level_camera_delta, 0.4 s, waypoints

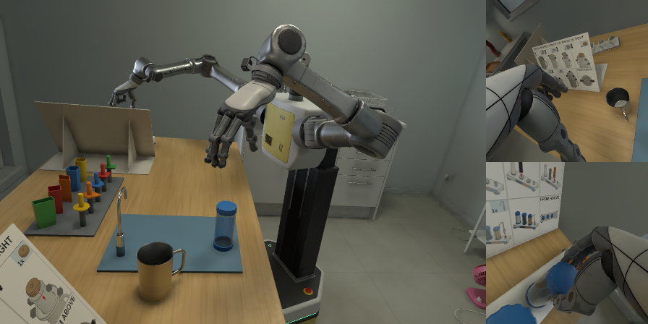R -533 429 1526, 1 100 0, -88 1 -48, 49, tips 13 19 134, 27 84 135, 7 84 135, -11 44 64. L 4 235 617, 0 100 0, 63 0 78, 104, tips 9 10 133, 25 -112 135, 6 -113 135, -11 -113 131. Base. Camera 601, 4 39 92, 99 -10 0

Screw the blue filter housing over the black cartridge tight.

R500500499500599501485t501515498i499490498m500490498r500501497 L500500500 B500500500
